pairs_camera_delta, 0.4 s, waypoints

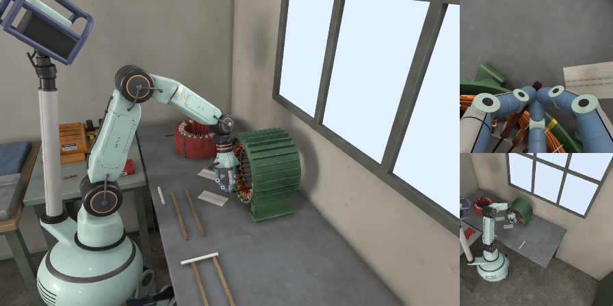R -1 138 1221, 12 97 21, -33 -16 93, 0, tips 0 -8 146, 6 5 145, -6 5 145. Base. Camera 810, 2 -87 -50

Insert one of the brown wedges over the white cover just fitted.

position x=+10 y=-1 z=+3 rotation rx=+0.8 ry=+0.4 rz=-1.7 grip=-1 thumb thumb_x=+0 thumb_y=+8 thumb_z=-3 index index_x=-7 index_y=-6 index_z=-5 middle middle_x=+7 middle_y=-5 middle_z=-4 | base forward=+0 left=+0 turn_left=+0.0
